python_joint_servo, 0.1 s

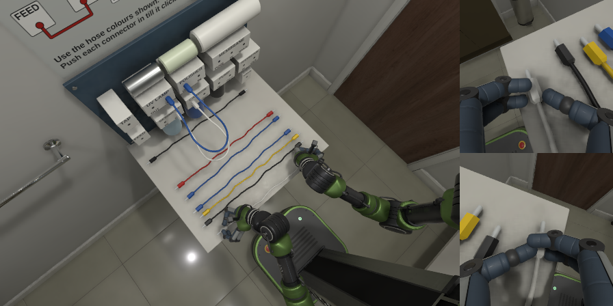R joints -28 -13 127 -36 -82 159, 418 -219 8, 12 -71 -70, -90 -37 23, 0, tips 0 -7 127, 12 -1 126, -12 15 131. L joints -20 -18 131 -29 -75 150, 415 261 9, 17 70 -70, 87 -44 -23, 13, tips 0 15 129, 12 -14 130, -12 -17 131. Torso joints 557. Base. Camera 417 254 991, 20 -20 -96, -65 -76 2
right.servo_j([-0.495, -0.228, 2.216, -0.631, -1.437, 2.777])
right.gripper.move(0.000)
right.move_thumb(0.000, -0.007, 0.127)
right.move_index(0.012, -0.001, 0.126)
right.move_middle(-0.012, 0.015, 0.131)
left.servo_j([-0.348, -0.315, 2.287, -0.509, -1.314, 2.610])
left.gripper.move(0.013)
left.move_thumb(0.000, 0.015, 0.129)
left.move_index(0.012, -0.014, 0.130)
left.move_middle(-0.012, -0.017, 0.131)
torso.move(0.557)
base.move(0.000, 0.000, 0.000)

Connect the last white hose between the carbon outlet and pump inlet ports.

right.servo_j([-0.494, -0.231, 2.212, -0.632, -1.431, 2.781])
right.move_thumb(0.000, 0.003, 0.121)
right.move_index(0.012, -0.007, 0.122)
right.move_middle(-0.012, -0.006, 0.117)
left.servo_j([-0.340, -0.317, 2.286, -0.505, -1.307, 2.605])
left.gripper.move(0.015)
left.move_thumb(0.000, 0.017, 0.130)
left.move_index(0.012, -0.015, 0.131)
left.move_middle(-0.012, -0.016, 0.131)
